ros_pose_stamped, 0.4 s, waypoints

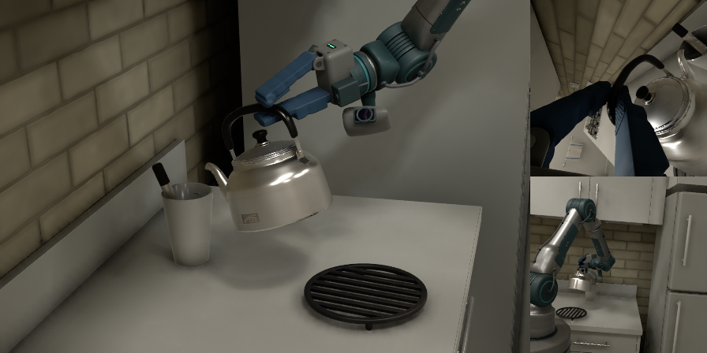R 112 641 273, -67 71 -23, 24 -9 -97, 14. Camera -1056 277 625, 90 28 -34, 29 -96 -3
pose: {position: {x: 0.1123, y: 0.6414, z: 0.2727}, orientation: {x: -0.710, y: -0.333, z: 0.196, w: 0.588}}
gripper: {position: 0.0140}

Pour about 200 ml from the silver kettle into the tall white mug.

pose: {position: {x: 0.1188, y: 0.6644, z: 0.2713}, orientation: {x: -0.725, y: -0.320, z: 0.212, w: 0.571}}
gripper: {position: 0.0001}
